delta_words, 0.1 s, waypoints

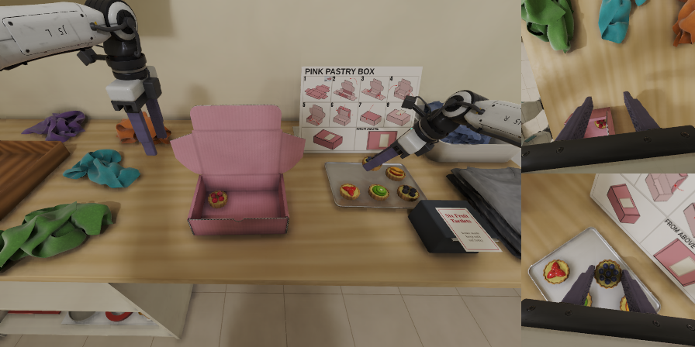R 360 441 522, -30 88 36, 76 -1 65, 55. L -270 320 459, -4 100 1, 1 -1 100, 64. Base. Camera 504, 0 69 73, 100 0 0

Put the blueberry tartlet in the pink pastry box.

R left 6 up 7 near 6 tipaway 0 close 1 L down 1 away 1 tipaway 0 B500500500
